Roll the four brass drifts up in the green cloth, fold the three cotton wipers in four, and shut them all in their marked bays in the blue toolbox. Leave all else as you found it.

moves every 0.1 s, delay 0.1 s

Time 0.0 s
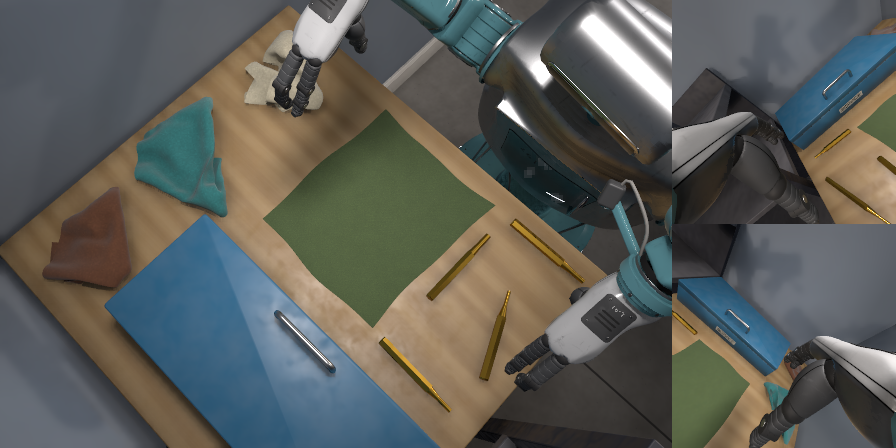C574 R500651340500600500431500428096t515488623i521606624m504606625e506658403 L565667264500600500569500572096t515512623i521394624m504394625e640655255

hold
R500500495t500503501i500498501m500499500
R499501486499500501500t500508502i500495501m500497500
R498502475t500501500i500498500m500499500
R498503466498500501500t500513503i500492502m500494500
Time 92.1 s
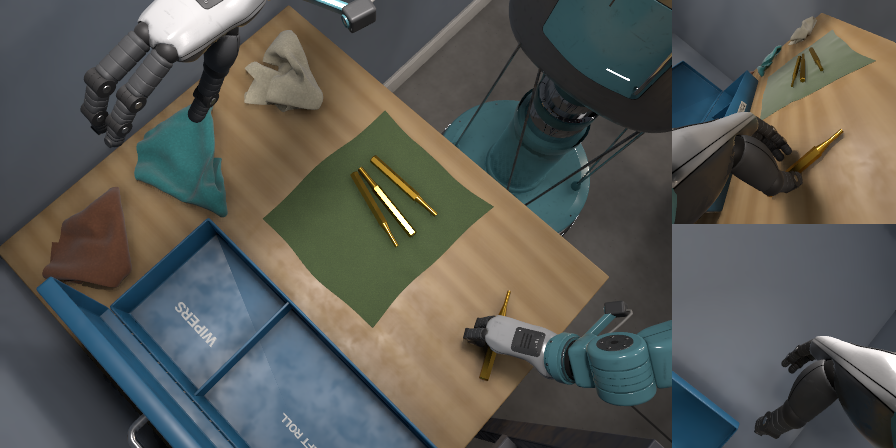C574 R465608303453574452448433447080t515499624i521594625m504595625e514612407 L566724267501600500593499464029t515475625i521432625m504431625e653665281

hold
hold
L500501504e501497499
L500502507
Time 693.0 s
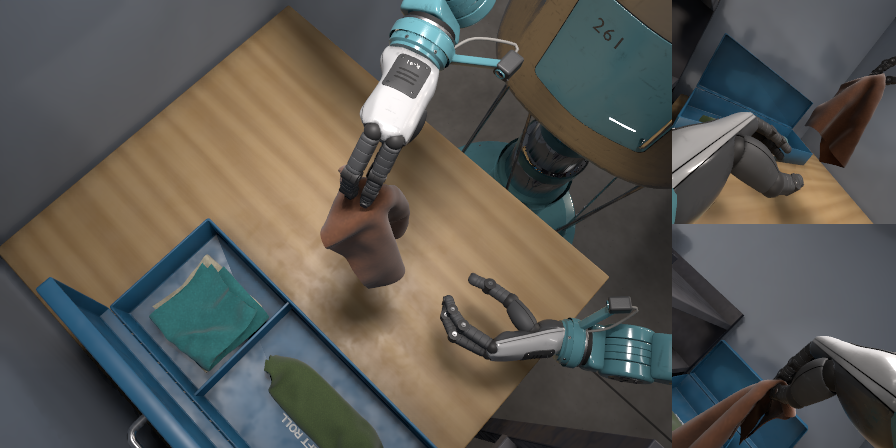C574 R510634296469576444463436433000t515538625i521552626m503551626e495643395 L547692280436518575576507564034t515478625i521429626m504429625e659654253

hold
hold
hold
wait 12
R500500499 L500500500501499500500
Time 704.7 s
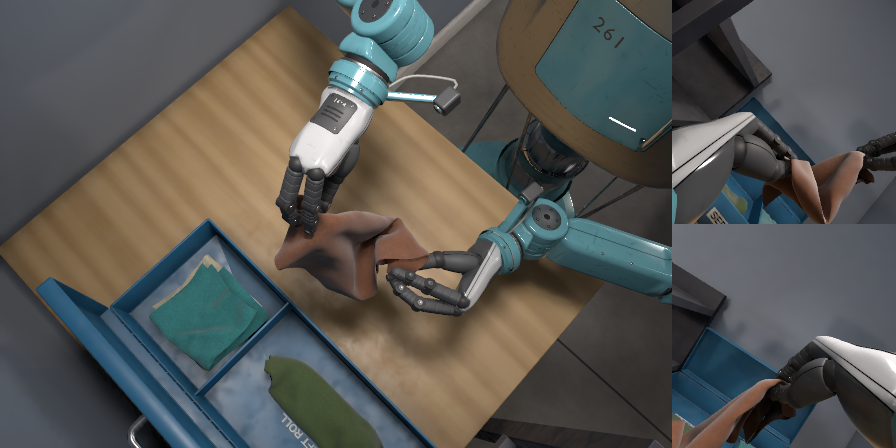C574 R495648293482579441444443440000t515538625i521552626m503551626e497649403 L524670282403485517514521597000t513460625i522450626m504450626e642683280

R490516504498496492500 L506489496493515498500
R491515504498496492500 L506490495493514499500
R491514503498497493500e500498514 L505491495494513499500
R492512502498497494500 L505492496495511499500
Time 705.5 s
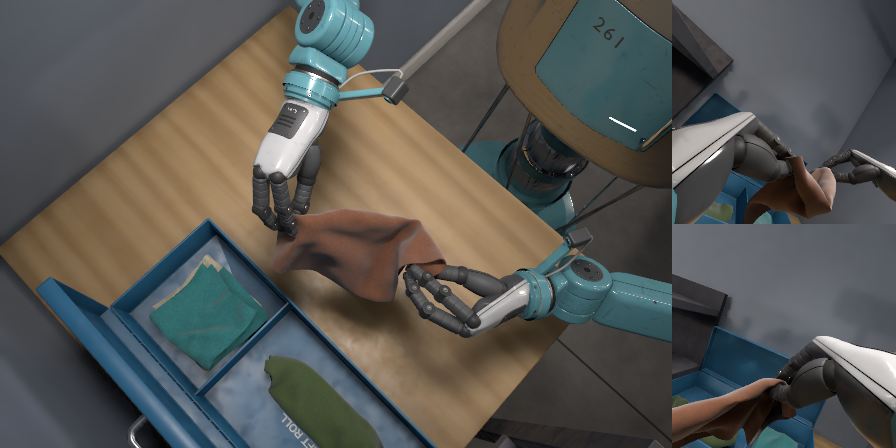C574 R490658295501577436439450438000t515538625i521552626m503551626e497649413 L528664281413493548543534584000t513460625i522450626m504450626e649672266

L500499500499501500500
hold
L500500500500500500500
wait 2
L500499500
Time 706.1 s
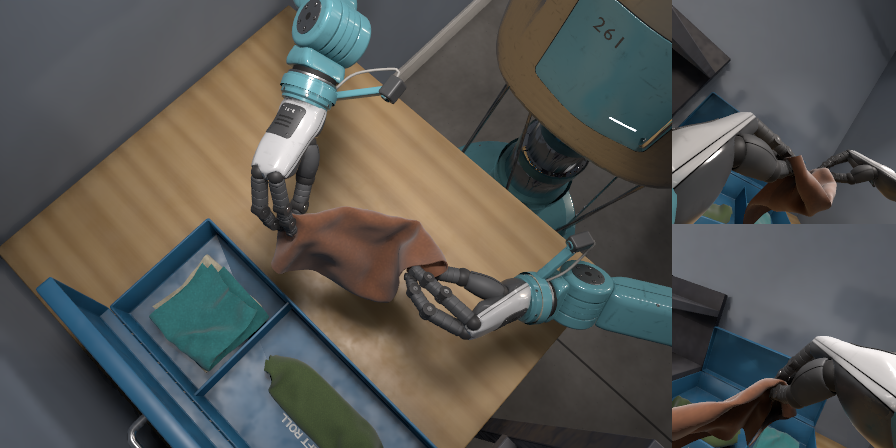C574 R490658295502577436439450438000t515538625i521552626m503551626e497649413 L528664281413494549544534583000t513460625i522450626m504450626e650672266

L500497500499501499500
L500496499498503498500
L500495499497504498500
L500494499497505498500
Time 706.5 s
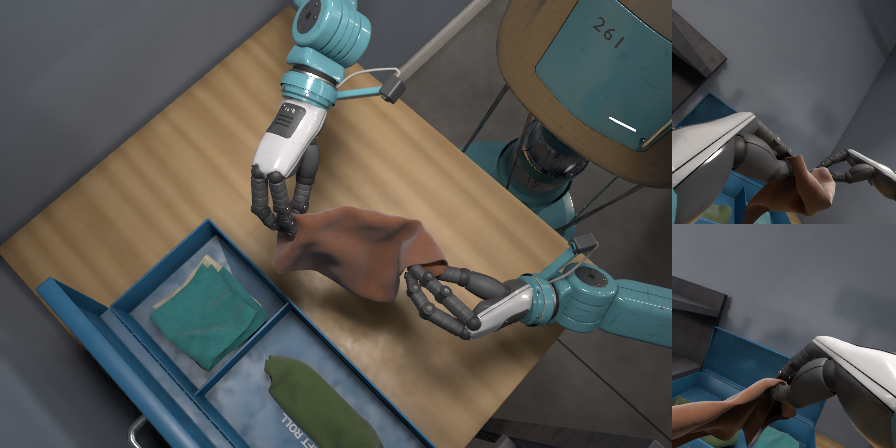C574 R490658295502577436439450438000t515538625i521552626m503551626e497649413 L528662281415497552548535581000t513460625i522450626m504450626e650670264

L499493500496506497500
L499492500495506497500
L500491499495506497500
R499501500 L500491499494507497500
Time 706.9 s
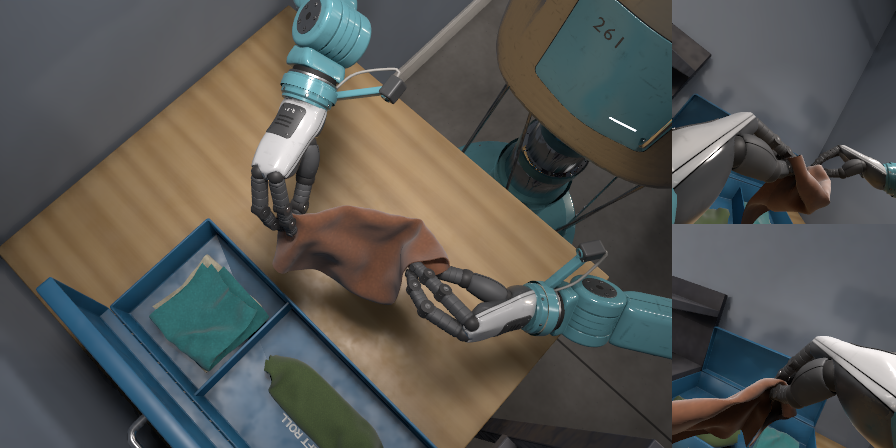C574 R490658295502577436439450438000t515538625i521552626m503551626e497649413 L528659281419504559556538574000t513460625i522450626m504450626e650666260

L500491500494506497500
L499491500494505497500
L500491500494505497500
R500500501t501517494i499491496m501495497 L500492500494504497500
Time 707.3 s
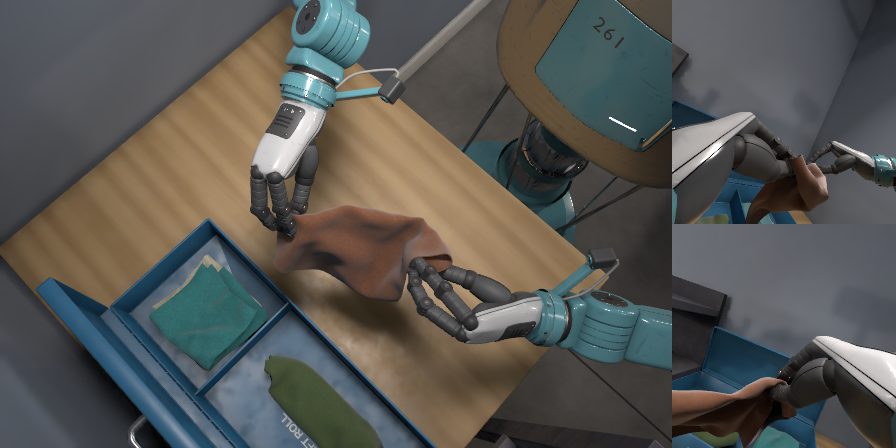C574 R489658295502577436439450438000t515538625i521552626m503551626e498649413 L528656281425513565563542565000t513460625i522450626m504450626e650660256

Rt500508497i500497498m501499498 L500491500493503497500
R500501501t500498499i500506499m501507499 L500491501492503497500
R499501501t500501499i500502499m501503499 L500490502491504497500
R499501501501501500500t500495500i500507500m501508500 L500490503491503497500e499505503
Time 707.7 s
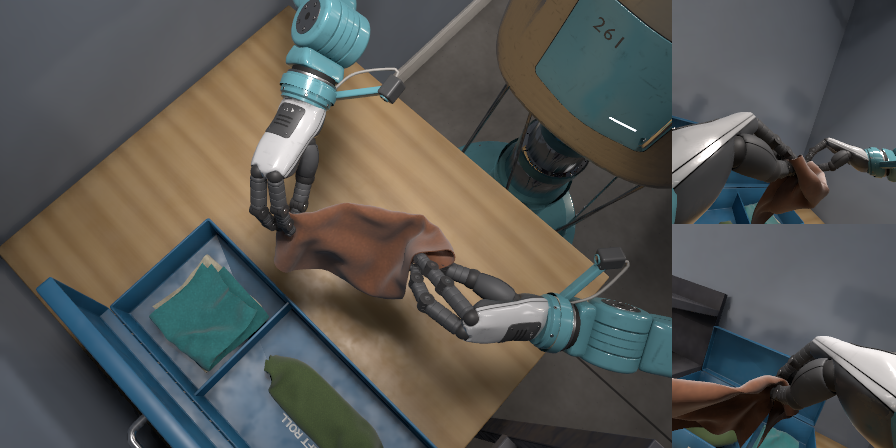C574 R489659296502577436439450438003t515538624i521556625m504555625e498649413 L528652281429523566568546557000t513460625i522450626m504450626e649655254

R499502501t500496500i500504500m500504500 L500490502491502497500e499517509
R499502501501501499500t500491500i500508500m500508500 L501491502490501497500e498513507
R498502501t500497500i500502500m500502500 L501490502490501498500e497502501
R498502501501501500500t500493500i500506500m500506500 L500490503490501498500
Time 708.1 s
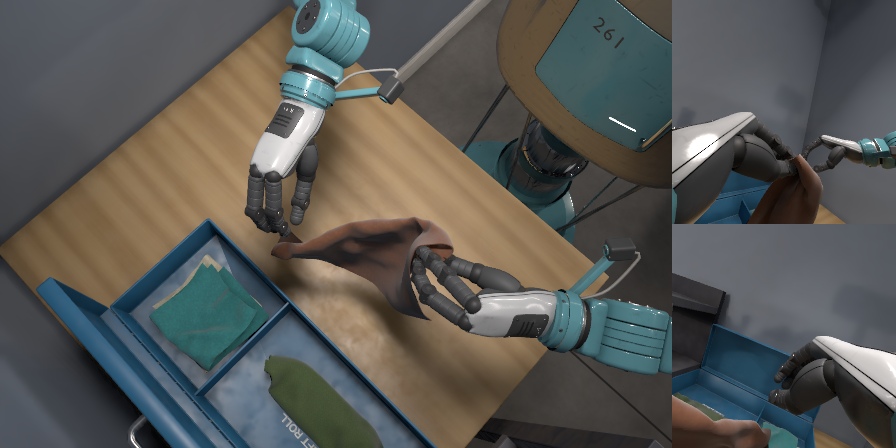C574 R489659296502578437438452438016t515531624i521562625m504562625e498649413 L528649282431536564571551549000t513460625i522450626m504450626e649659256

R499502501501501500500t500497500i500503500m500503500 L500490503490500498500
R499502501501501499500t500492500i500508500m500508500 L501489503490500497500
R499503501m500507500 L501490503491499497500
R498504502501501499500t500495500 L500490504491499497500
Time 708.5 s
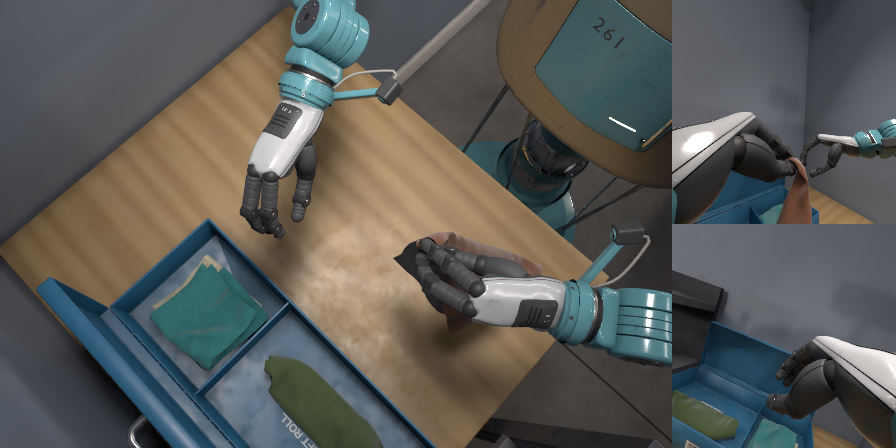C574 R488660297501579438437453439029t515525624i521569625m504569625e498650413 L529645283433547557573554541000t513460625i522450626m504450626e647658256

R498505503502501499500i500502500 L500491504491498497500
R497506503502501499500 L500489504491497497500
R497507504502502500500 L500489503491497497500
R497508505503502500500 L500488504491496496500
